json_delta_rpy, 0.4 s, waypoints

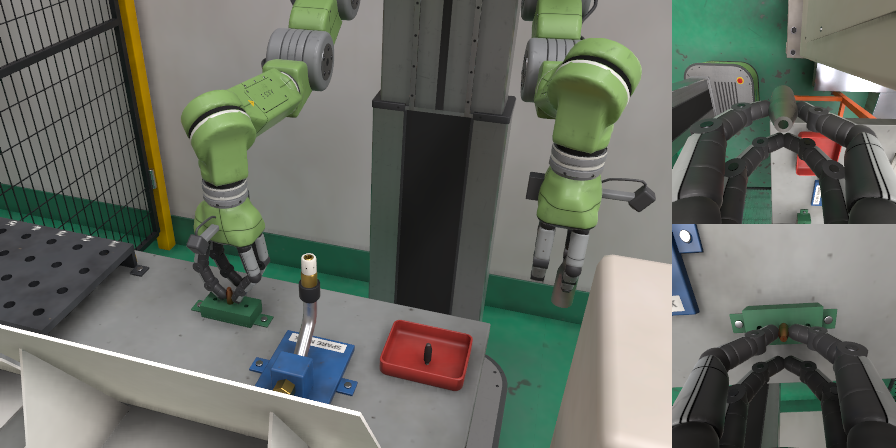R 484 -185 40, 0 -1 -100, -2 -100 1, 8, tips 19 -12 146, 18 12 146, -18 6 147, -18 -6 147. L 429 246 127, 0 0 -100, 100 0 0, 19, tips 18 16 145, 18 -19 145, -18 -4 145, -18 5 145. Base. Camera 1146 204 627, -80 -28 -54, -33 95 -1

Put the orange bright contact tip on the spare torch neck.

{"right": {"position": {"x": -0.4, "y": 0.1, "z": 20.4}, "grip": 0.00, "thumb": {"thumb_x": 0.0, "thumb_y": 12.7, "thumb_z": -6.3}, "index": {"index_x": 0.0, "index_y": -20.0, "index_z": -10.2}, "middle": {"middle_x": 0.0, "middle_y": -21.2, "middle_z": -11.7}, "ring": {"ring_x": 0.0, "ring_y": 20.8, "ring_z": -11.7}}, "left": {"position": {"x": 0.1, "y": -0.1, "z": 0.3}, "grip": 0.03, "thumb": {"thumb_x": 0.0, "thumb_y": -33.2, "thumb_z": -19.2}, "index": {"index_x": -1.0, "index_y": 47.8, "index_z": -35.8}, "middle": {"middle_x": 0.0, "middle_y": 43.2, "middle_z": -38.6}, "ring": {"ring_x": 0.0, "ring_y": -43.1, "ring_z": -38.5}}, "base": {"forward": 0.1, "left": 0.2, "turn_left": 0.0}}
